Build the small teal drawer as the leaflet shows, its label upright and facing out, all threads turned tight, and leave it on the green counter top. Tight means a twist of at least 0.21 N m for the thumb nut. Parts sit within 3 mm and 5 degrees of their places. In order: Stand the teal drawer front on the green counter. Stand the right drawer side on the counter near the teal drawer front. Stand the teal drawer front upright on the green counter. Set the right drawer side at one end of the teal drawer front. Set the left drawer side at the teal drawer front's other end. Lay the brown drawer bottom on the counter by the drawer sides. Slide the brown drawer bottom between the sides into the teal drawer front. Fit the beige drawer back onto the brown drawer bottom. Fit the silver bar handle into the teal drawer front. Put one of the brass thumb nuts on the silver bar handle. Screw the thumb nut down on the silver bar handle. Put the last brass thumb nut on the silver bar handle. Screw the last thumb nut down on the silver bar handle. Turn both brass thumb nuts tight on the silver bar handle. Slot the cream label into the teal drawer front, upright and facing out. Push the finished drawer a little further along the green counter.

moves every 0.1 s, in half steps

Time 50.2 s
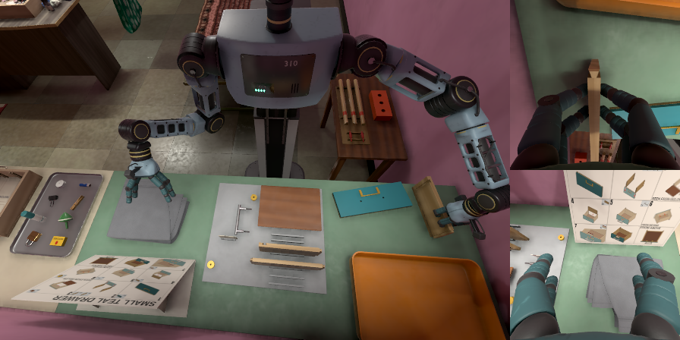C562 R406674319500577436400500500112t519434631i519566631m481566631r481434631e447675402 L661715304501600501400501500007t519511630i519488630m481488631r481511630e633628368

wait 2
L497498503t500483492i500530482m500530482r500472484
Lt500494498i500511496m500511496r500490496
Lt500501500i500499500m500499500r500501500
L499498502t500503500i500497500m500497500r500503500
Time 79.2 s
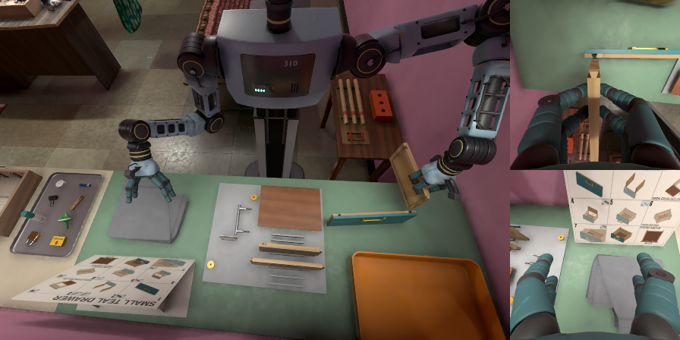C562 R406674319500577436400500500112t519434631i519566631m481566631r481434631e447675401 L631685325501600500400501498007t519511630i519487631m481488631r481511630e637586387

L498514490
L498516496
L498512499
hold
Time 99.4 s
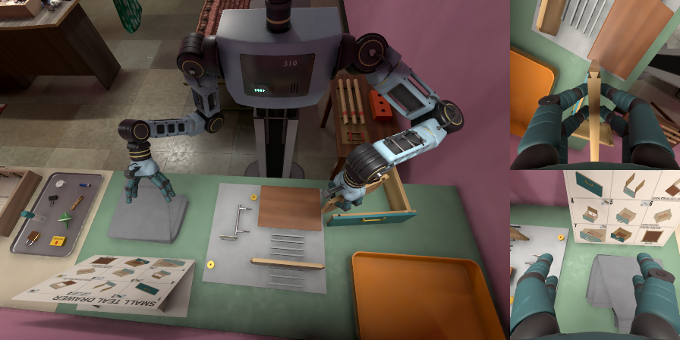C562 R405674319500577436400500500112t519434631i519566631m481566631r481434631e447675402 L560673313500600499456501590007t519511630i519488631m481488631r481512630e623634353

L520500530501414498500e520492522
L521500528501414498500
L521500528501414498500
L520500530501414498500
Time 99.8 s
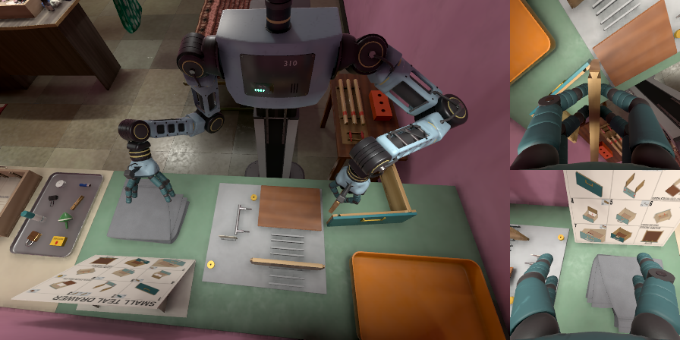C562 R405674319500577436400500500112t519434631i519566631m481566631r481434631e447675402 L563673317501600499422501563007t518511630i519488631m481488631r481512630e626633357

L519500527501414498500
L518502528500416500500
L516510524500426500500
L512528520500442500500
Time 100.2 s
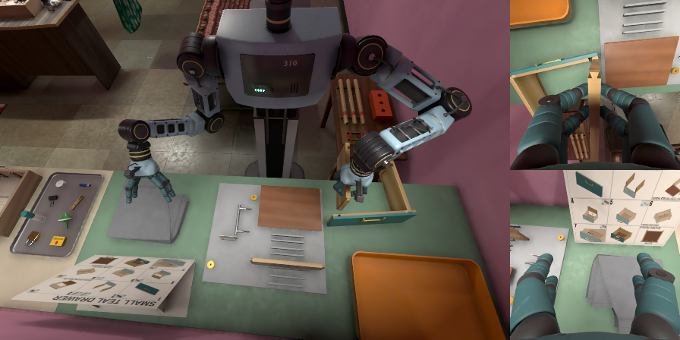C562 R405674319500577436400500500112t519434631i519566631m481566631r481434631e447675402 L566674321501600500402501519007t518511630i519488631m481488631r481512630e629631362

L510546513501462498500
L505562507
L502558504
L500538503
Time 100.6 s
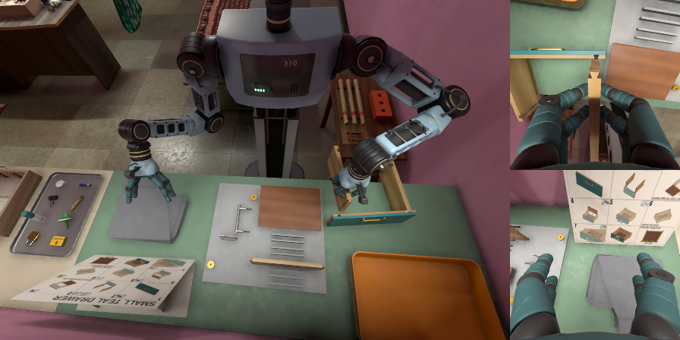C562 R405674319500577436400500500112t519434631i519566631m481566631r481434631e447675402 L567683323501600501400501497007t518511630i519488631m481488631r481512630e630633365

hold
hold
hold
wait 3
L497504497
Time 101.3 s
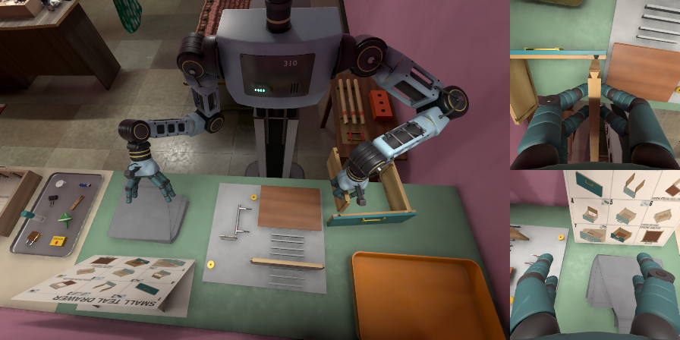C562 R405674319500577436400500500112t519434631i519566631m481566631r481434631e447675402 L567685323501600500400501498007t518511630i519488631m481488631r481512630e630633365

L495510496501498498500
L495516496
L497518497
hold
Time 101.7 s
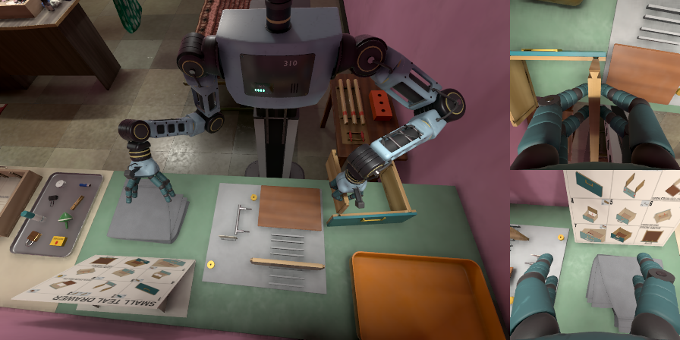C562 R405674319500577436400500500112t519434631i519566631m481566631r481434631e447675402 L567687322502600501400502497007t518511630i519488631m481488631r481512630e629635365

L499506502
Lt500478489m500537474r500465474
hold
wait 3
L502502501
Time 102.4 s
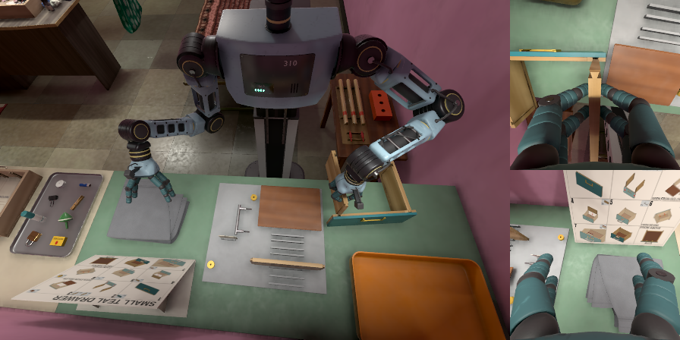C562 R405674319500577436400500500112t519434631i519566631m481566631r481434631e447675402 L567688322502600501400502497007t518511630i519488631m481488631r481511630e628635365

L502504501
L502508501
L500508503
L500510503
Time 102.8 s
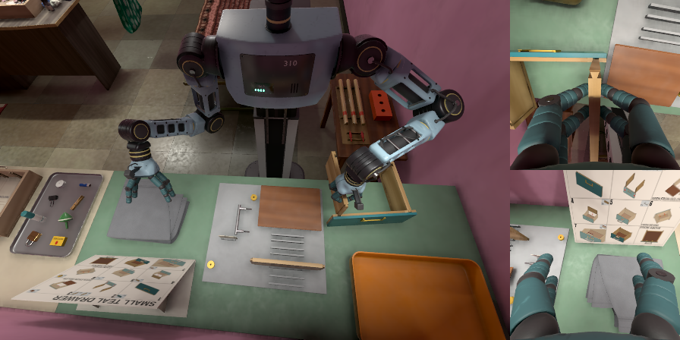C562 R405674319500577436400500500112t519434631i519566631m481566631r481434631e447675402 L567690322502600501400502497007t518511630i519488631m481488631r481511630e628636365

L500510503
hold
hold
hold
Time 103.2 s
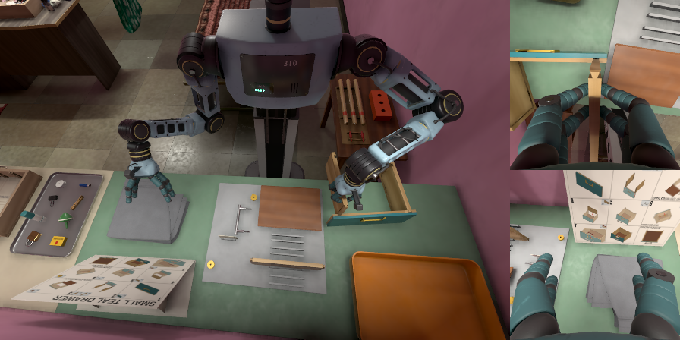C562 R405674319500577436400500500112t519434631i519566631m481566631r481434631e447675402 L567691322502600501400502497007t518511630i519488631m481488631r481511630e628636365

hold
L499498502
L499498502503500500500
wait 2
L500498503500500500500
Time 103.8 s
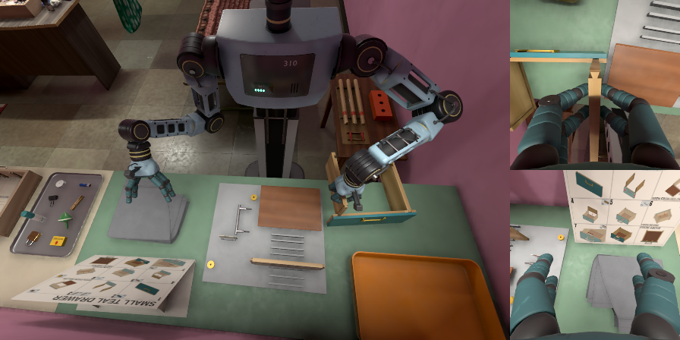C562 R405674319500577436400500500112t519434631i519566631m481566631r481434631e447675402 L567691322502600502400502497007t518511630i519488631m481488631r481511630e628636365

hold
hold
hold
L499508502
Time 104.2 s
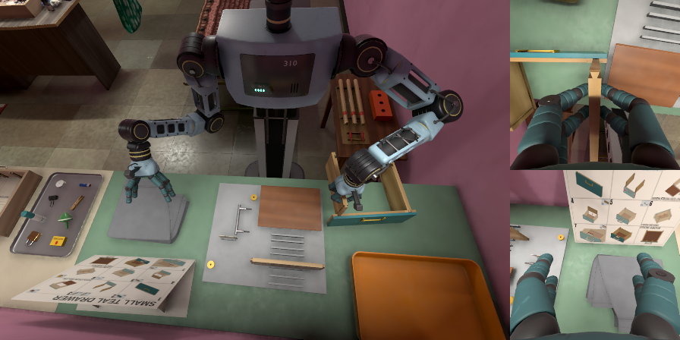C562 R405674319500577436400500500112t519434631i519566631m481566631r481434631e447675402 L567691322502600501400502497007t518511630i519488631m481488631r481511630e628636365

L500520503
L500540503
L500554503
L500564503
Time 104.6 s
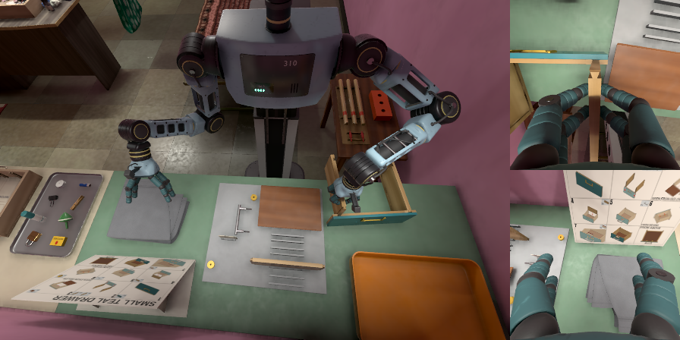C562 R405674319500577436400500500112t519434631i519566631m481566631r481434631e447675402 L567695322502600501400502497007t518511630i519488631m481488631r481511630e627638366

L499570504
L497570503
L500570503
L499560502
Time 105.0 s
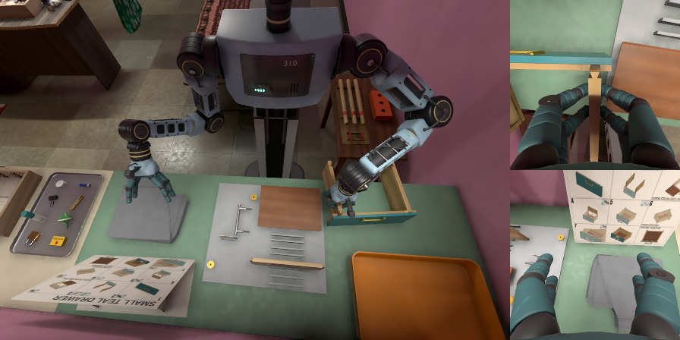C562 R405674319500577436400500500112t519434631i519566631m481566631r481434631e447675402 L567709322502600502400502497007t518511630i519488631m481488631r481511630e625642367

L500548503
L500530503
hold
hold
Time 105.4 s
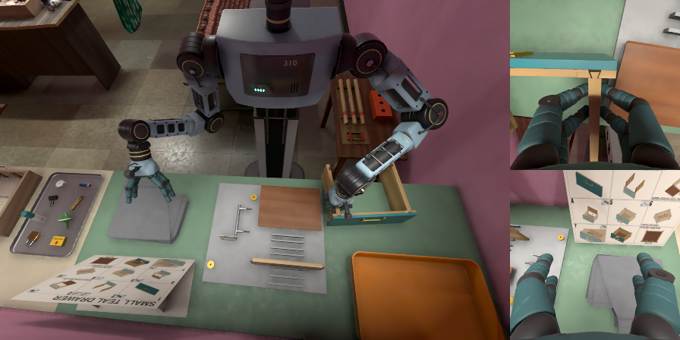C562 R405674319500577436400500500112t519434631i519566631m481566631r481434631e447675402 L567715322502600501400502497007t518511630i519488631m481488631r481511630e624644368

hold
hold
R516506490500490500500 Lt500488495i500521489m500521489r500480489
R534516479502478501500 Lt501500500i500500501m500500501r500500501
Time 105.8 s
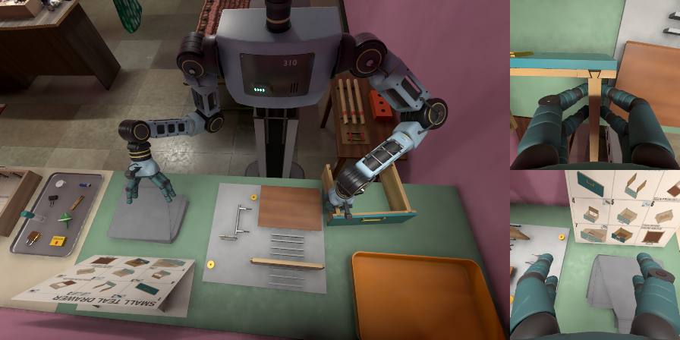C562 R406674319500577436400500499112t519434631i519566631m481566631r481434631e447675402 L567715322502600501400502497007t518512630i519488631m481488631r481512630e624644368

R560530459504462501500 L499504502500500500500t500502500i500498500m500498500r500502500
R580540445504450501500 Lt500504500i500496500m500496500r500504500
R598548433504440501500 Lt500510500i500490499m500490499r500510500
R609552427504432501500 L500496503t500520500i500479499m500479499r500520500
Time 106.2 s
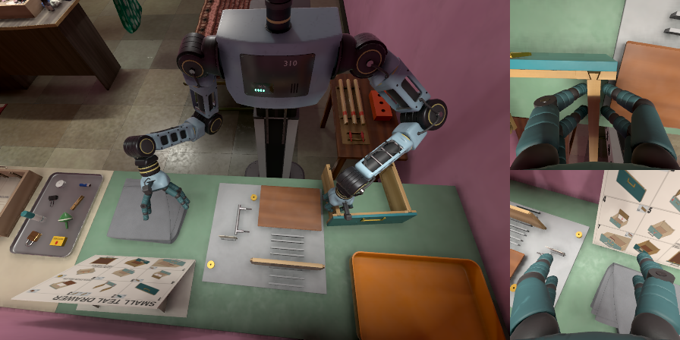C562 R420681309518579441405499470112t519434631i519566631m481566631r481434631e446674400 L567715322502600501400502497023t519520631i519480631m481480631r481519631e624644368

R614556423506428502500 L500472503t500516501i500483500m500483500r500517501e509484495
R615556422506426502500 L500446503t500510500i500490500m500490500r500511500
R610554425506430502500 L500422503t500503500
R602550431503436503500 L497410500500504500500
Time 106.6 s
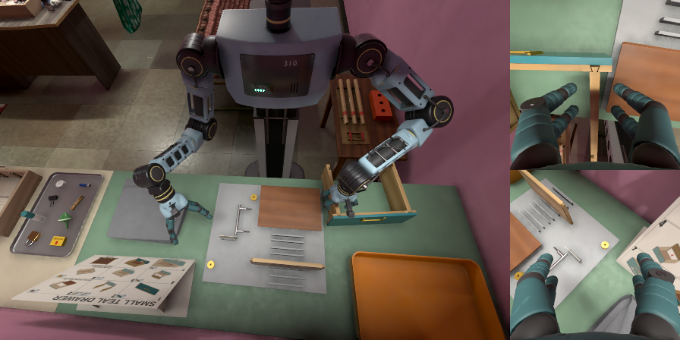C562 R439691297538581456424500435112t519434631i519566631m481566631r481434631e442673390 L567707322502600501400502497049t519533631i519467631m481467631r481533631e626641367

R584540443502448501500 L481416495496516502500
R564530457502460501500 L459432487493534502500
R539516475500474500500 L434454479489554504500
L415472471485570506500
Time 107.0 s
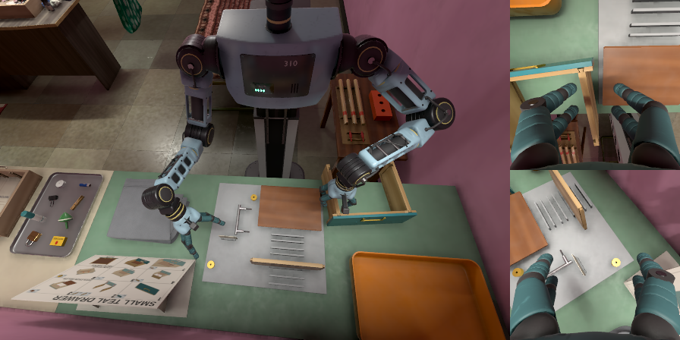C562 R450696290546582466441500420112t519434631i519566631m481566631r481434631e441671381 L560696319500600496402501517049t519533631i519467631m481467631r481533631e625640363

L406482466484578507500
L403484466482582509500
L402484465484582510500
L403486463484582513500e453510453
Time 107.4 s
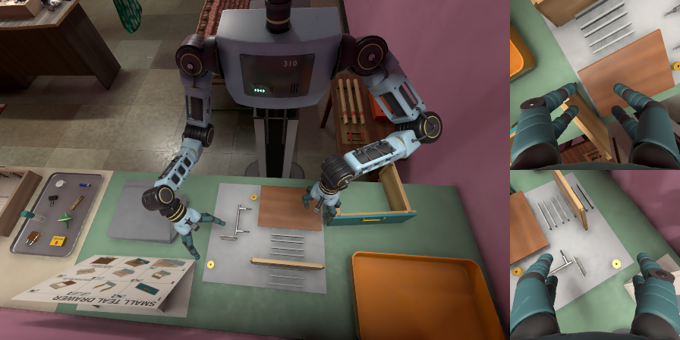C562 R450696290547582466441500419112t519434631i519566631m481566631r481434631e441671380 L544694312492599489420500560050t519533631i519467631m481467631r481533631e616645355

R502500501 L403486463487582515500
L405486464487584518500
L403486463489584519500
L403486463492584519500
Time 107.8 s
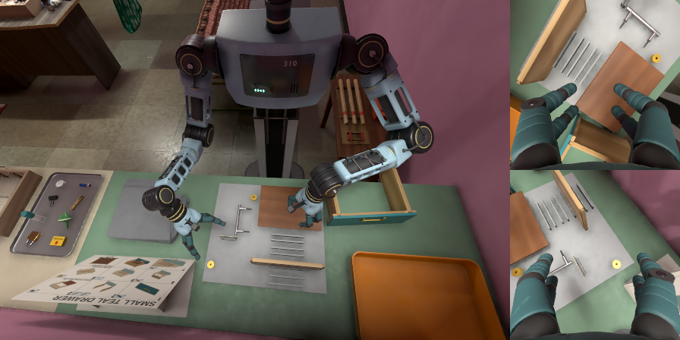C562 R450696290547582466441500419112t519434631i519566631m481566631r481434631e441671381 L527692306478597490457499590050t519533631i519467631m481467631r481533631e608646348

L403486463493582520500
L404486462496580520500
L409486463498576522500
L416488466497570519500
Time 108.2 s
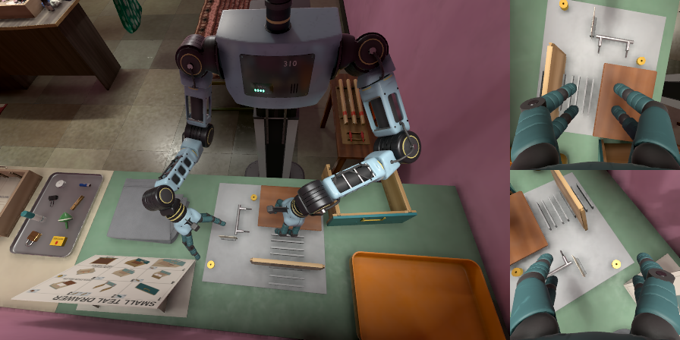C562 R450696290547582466441500419112t519434631i519566631m481566631r481434631e441671381 L511689299465594501501499600050t519533631i519467631m481467631r481533631e597646340

L432490475500558516500
R500498503 L450492482498544512500
L472494490499526507500
L487496497
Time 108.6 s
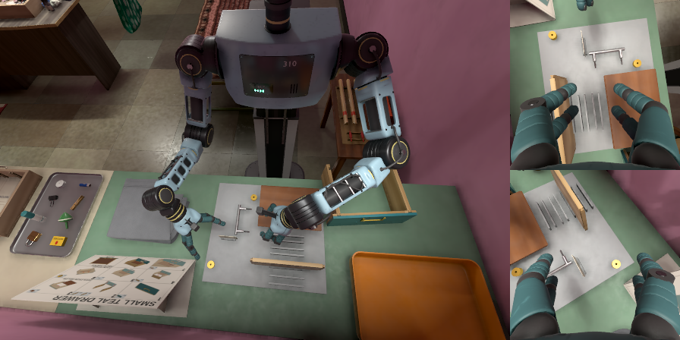C562 R450696290547582466441500419112t519434631i519566631m481566631r481434631e441671381 L503688296461592510524500597050t519533631i519467631m481467631r481533631e587645335

L497498500
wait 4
R502498501
hold
hold
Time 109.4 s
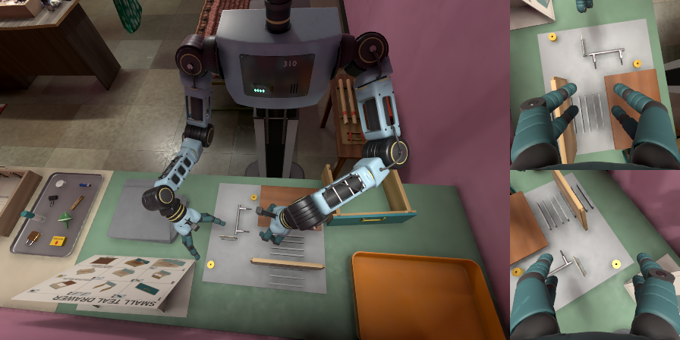C562 R450696290547582466441500419112t519434631i519566631m481566631r481434631e441671381 L503688296461591510526500597050t519533631i519467631m481467631r481533631e587644335

B498501503
B492504513
R503498503 B483508528
B474512542
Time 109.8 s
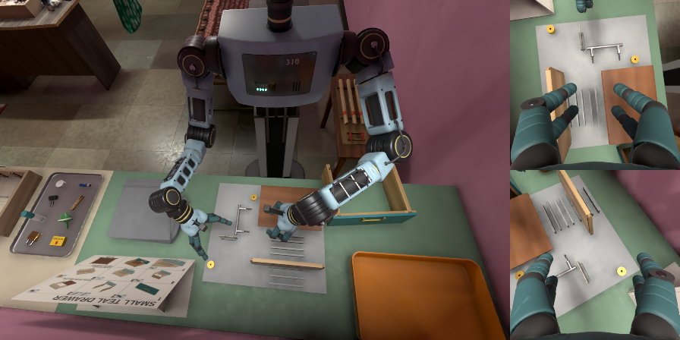C562 R456696289549582468445501417112t519434631i519566631m481566631r481434631e444671381 L508689298461592509522500598050t519533631i519467631m481467631r481533631e592644341

B466515554
L506496508499500502500 B459518564
B455519571
B453519575
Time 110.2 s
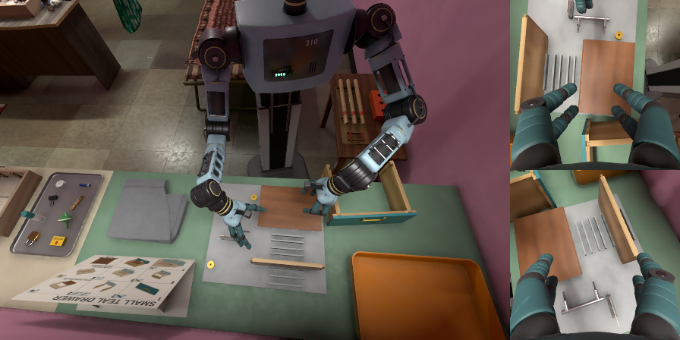C562 R488696298553582477460500408112t519434631i519566631m481566631r481434631e459671385 L538688316459591501504500600050t519533631i519467631m481467631r481533631e612645372

B453519575
B455519572
B459518566
B464515557
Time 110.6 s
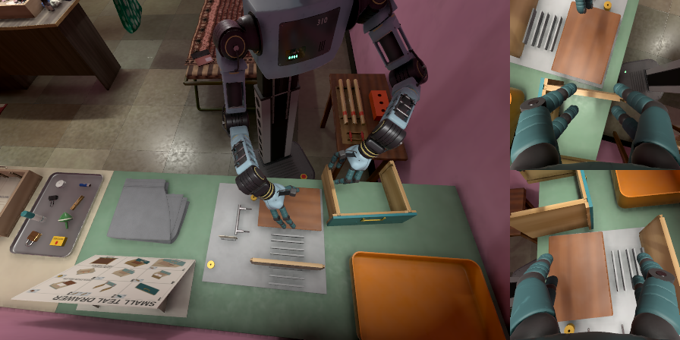C562 R522696314557582489481500402112t519434631i519566631m481566631r481434631e475671392 L567688342460591493483500599050t519533631i519467631m481467631r481533631e627645412

B471512546
R496500499500500500500 B480509532
B490505518
hold
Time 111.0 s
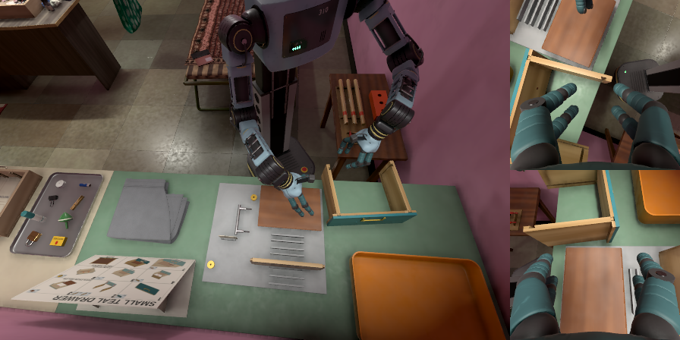C562 R537695324557582495491500400112t519434631i519566631m481566631r481434631e482671397 L579688357461591488473501596050t519533631i519467631m481467631r481533631e631645432

R498502496
hold
hold
R499496507
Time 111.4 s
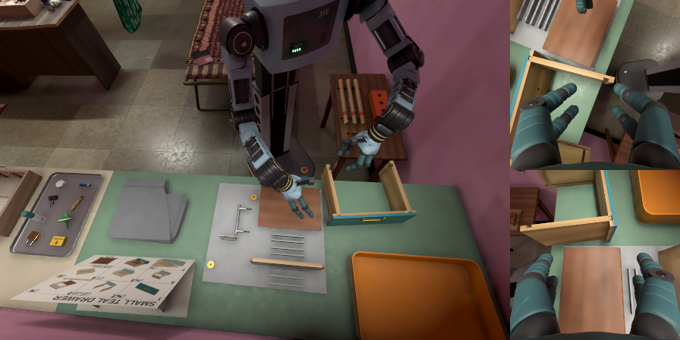C562 R536696323557582495491500400112t519434631i519566631m481566631r481434631e482671397 L578688356461591489473500596050t519533631i519467631m481467631r481533631e631645432

hold
hold
hold
hold
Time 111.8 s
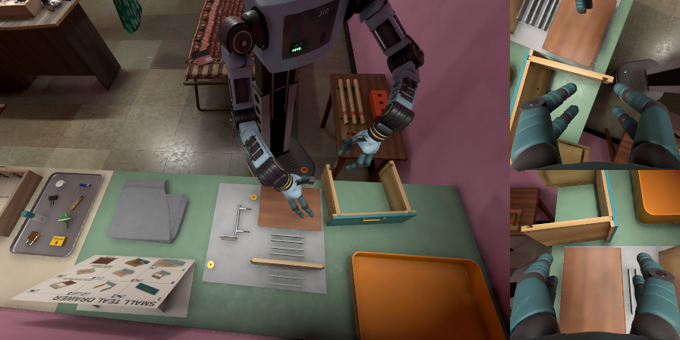C562 R536696323557582495491500400112t519434631i519566631m481566631r481434631e482671397 L578688356461591489473500596050t519533631i519467631m481467631r481533631e631645432

hold
hold
R499528502
R497560500
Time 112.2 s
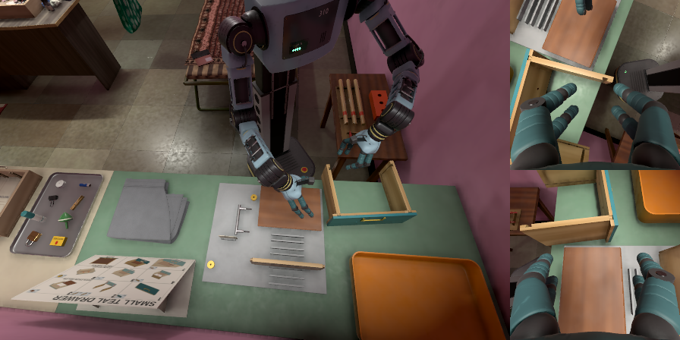C562 R536698323557582495491500400112t519434631i519566631m481566631r481434631e482671397 L578688356461591489473500596050t519533631i519467631m481467631r481533631e631645432

R496586499
R494586498
R494562500
hold
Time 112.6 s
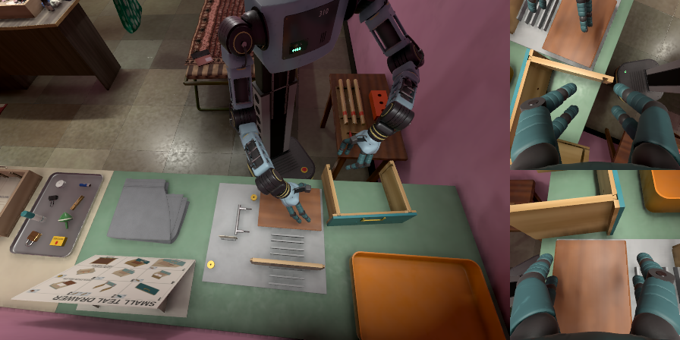C562 R536710323557582495491500400112t519434631i519566631m481566631r481434631e481671399 L578688356461591489473500596050t519533631i519467631m481467631r481533631e631645432

hold
R500502503
hold
hold
hold
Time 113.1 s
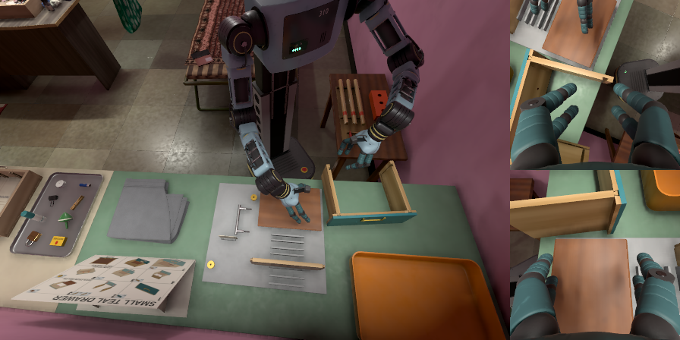C562 R535712323557582495491500400112t519434631i519566631m481566631r481434631e481671399 L578688356461591489473500596050t519533631i519467631m481467631r481533631e631645432

R499522502
R499544502
R499562502500502500500
R497564500
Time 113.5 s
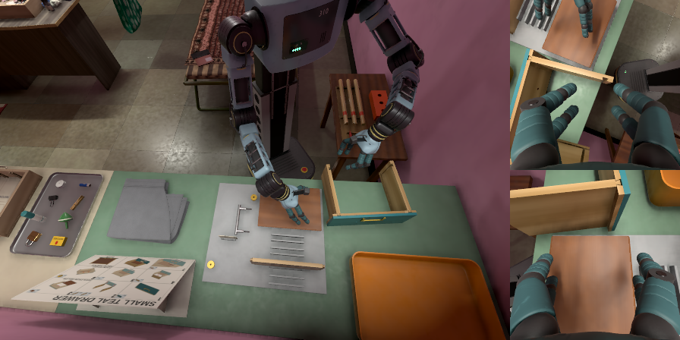C562 R535717323557582495491500400112t519434631i519566631m481566631r481434631e482671399 L578688356461591489473500596050t519533631i519467631m481467631r481533631e631645432

R497554500
R497540503
R495524509500496500500
R491514516500492500500
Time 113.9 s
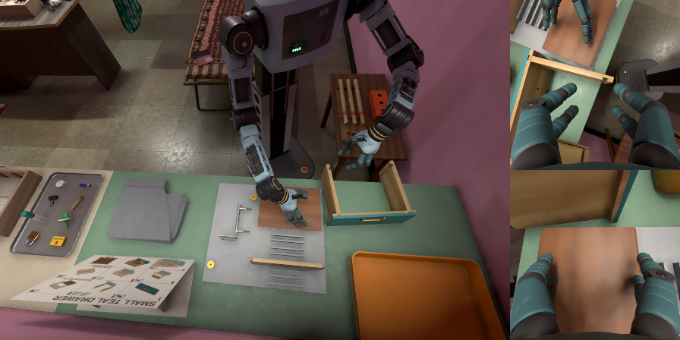C562 R535725323557582495491500400112t519434631i519566631m481566631r481434631e482671399 L578688356461591489473500596050t519533631i519467631m481467631r481533631e631645432

R486506522500486500500
R483504527500482500500
R480502530500480500500
R479502532500480500500
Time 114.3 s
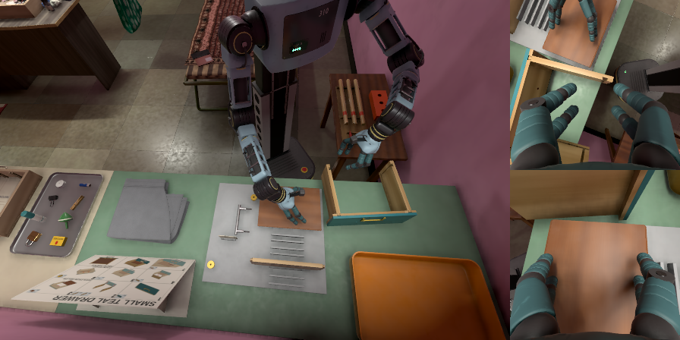C562 R533726326558582500499500400112t519434631i519566631m481567631r481434631e480672400 L578688356461591489473500596050t519533631i519467631m481467631r481533631e631645432

R479502532500480500500
R479502532500480500500m500498501
R479502532500480500500
R479502532500480500500
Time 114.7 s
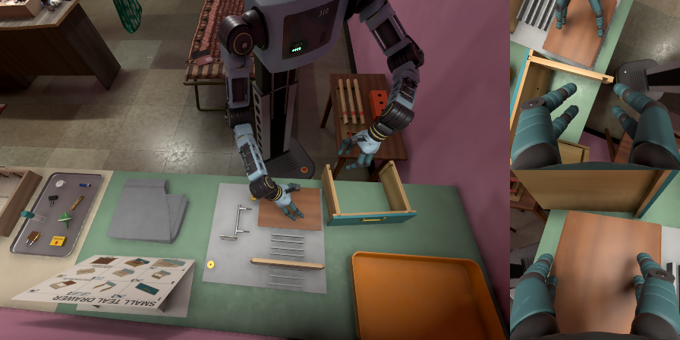C562 R530726330558582505509500400112t519434631i519566631m481567631r481434631e476672401 L578688356461591489473500596050t519533631i519467631m481467631r481533631e631645432

R479502532500480500500m500497501
R479502532500480500500
R479502535500480500500m500496501
R481502531500480500500
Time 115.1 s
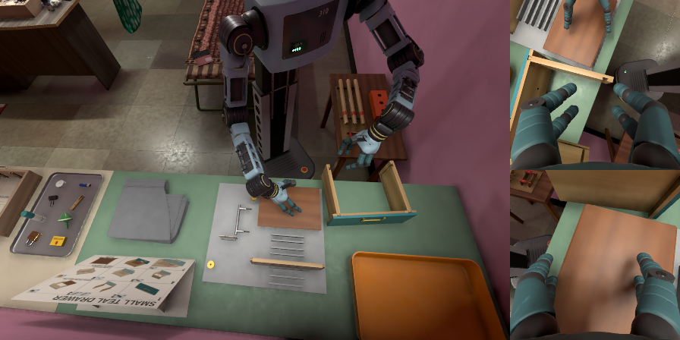C562 R526726336557582512521500402112t519434631i519566631m481568630r481434631e473672403 L578688356461591489473500596050t519533631i519467631m481467631r481533631e631645432

R485500524
Rm500495502
hold
hold
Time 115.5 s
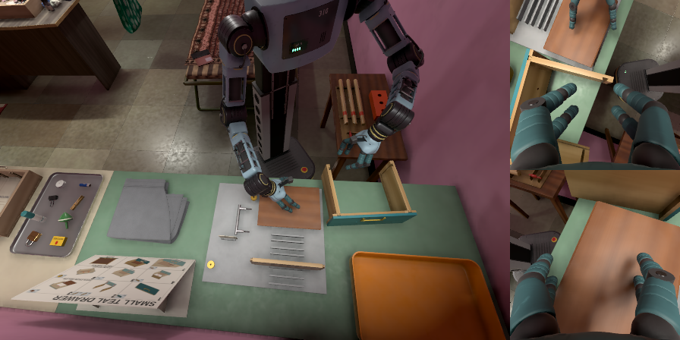C562 R524726339556582515527499404112t519434631i519566631m481567630r481434631e471672404 L578688356461591489473500596050t519533631i519467631m481467631r481533631e631645432

hold
hold
Rm500496502
hold
Rm500496502
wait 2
R500480503
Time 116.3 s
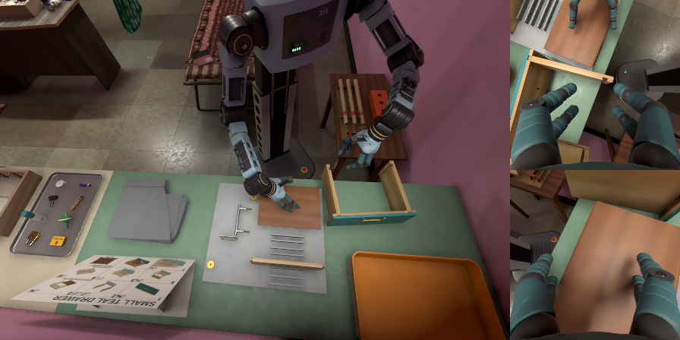C562 R524726339556582515527499404112t519434631i519566631m481565632r481434631e471672404 L578688356461591489473500596050t519533631i519467631m481467631r481533631e631645432

R502456501502498501500
R504430495500496503500m500499500
R510420488499492507500m500502499
R526424469497482519500m500503499
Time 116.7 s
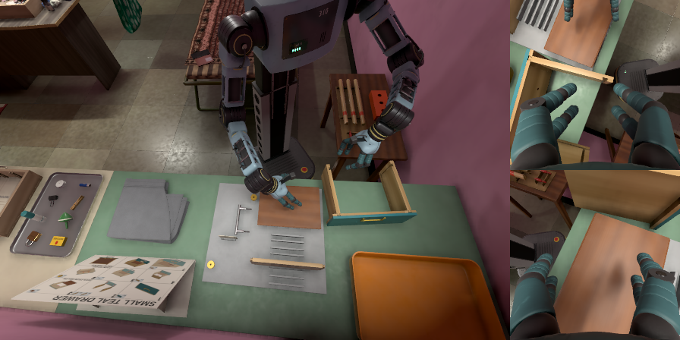C562 R525715337553583516529500404112t519434631i519566631m481564632r481434631e471671402 L578688356461591489473500596050t519533631i519467631m481467631r481533631e631645432

R541434448496472530500
R553440430493462539500m500502499
R558444421491458545500
R558444418491458545500
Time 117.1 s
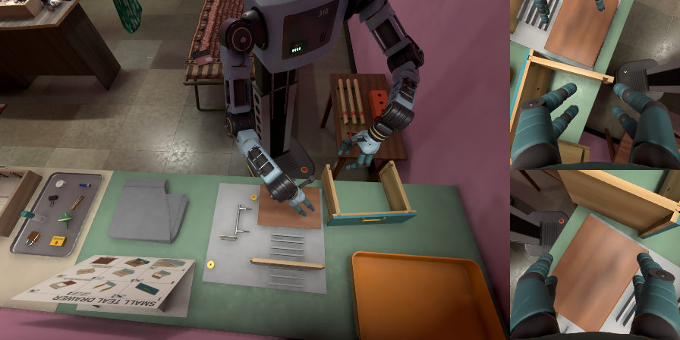C562 R532707328534592522546504411112t519434631i519566631m481566631r481434631e479664384 L578688356461591489473500596050t519533631i519467631m481467631r481533631e631645432

R555446426491460545500
R544452438492466538500
R534460453492474528500
R520474473494484516500
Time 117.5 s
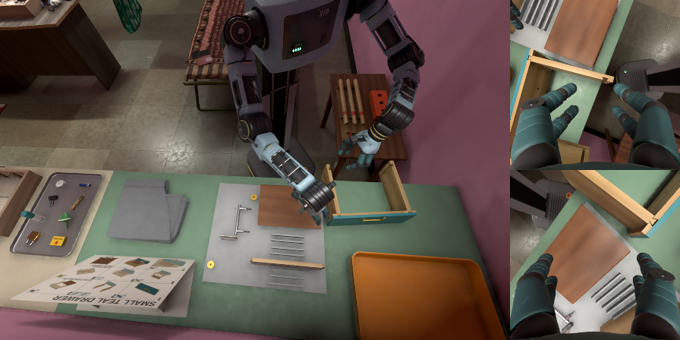C562 R540699316506597522562514423112t519434631i519566631m481566631r481434631e493650369 L578688356461591489473500596050t519533631i519467631m481467631r481533631e631645432

hold
hold
hold
hold
hold
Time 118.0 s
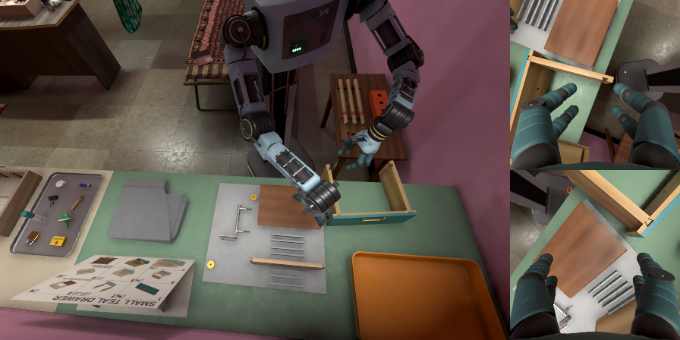C562 R540698315504598521564514424112t519434631i519566631m481566631r481434631e495647367 L578688356461591489473500596050t519533631i519467631m481467631r481533631e631645432

R499502502
R499508502e506506500 L499498502e500504497
R499516502e506516500 L499496502e501512496
R500526503e506528500 Le504520493
